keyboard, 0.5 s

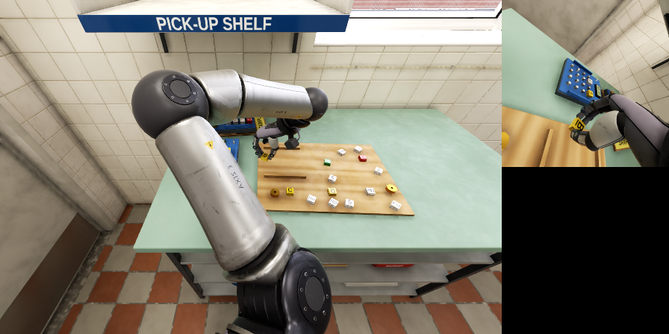R 42 378 434, 1 100 -1, -86 1 51, 16, tips 12 25 104, 20 53 105, 6 53 105, -8 36 46. Base. Head -67 45. Camera 463, 0 70 71, 100 0 0

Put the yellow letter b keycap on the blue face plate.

> a87 f17 w37 q22 x14
